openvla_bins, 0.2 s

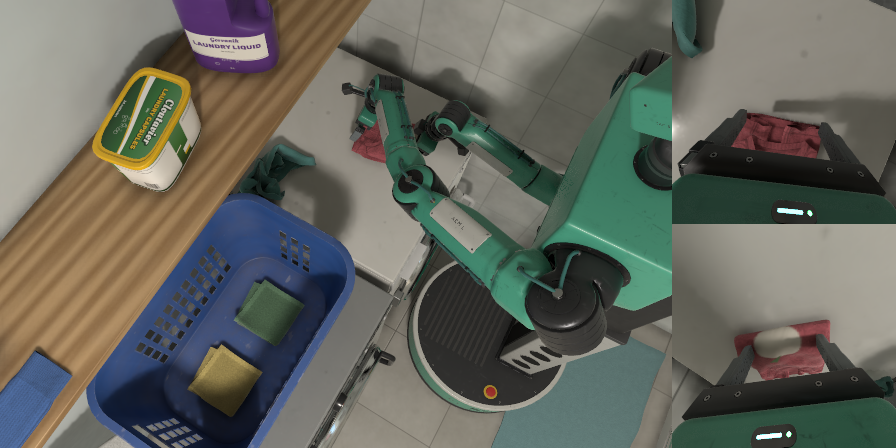R 226 -231 1549, -35 18 92, -42 85 -32, 92. L 76 -301 1569, -26 22 94, 41 -86 32, 107. Base. Camera 1403, -2 -36 -93

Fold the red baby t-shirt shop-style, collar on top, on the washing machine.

127 128 127 128 128 128 213 128 128 128 128 128 128 247 128 128 128
